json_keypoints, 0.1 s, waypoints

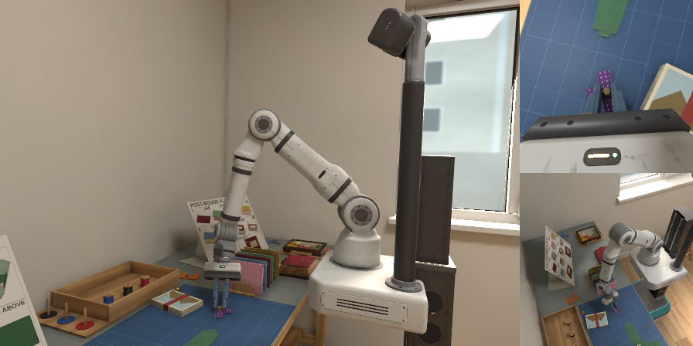R 426 219 824, -17 47 -87, 94 34 0, 16. Camera -40 1089 1277, 37 -93 -6, -93 -37 3
{"arm": {"points": [446.7, 162.6, 927.8, 409.5, 213.1, 824.0, 443.2, 225.3, 824.0]}}

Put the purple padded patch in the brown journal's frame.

{"arm": {"points": [446.5, 162.4, 928.1, 416.7, 215.6, 824.3, 435.5, 222.4, 824.3]}}
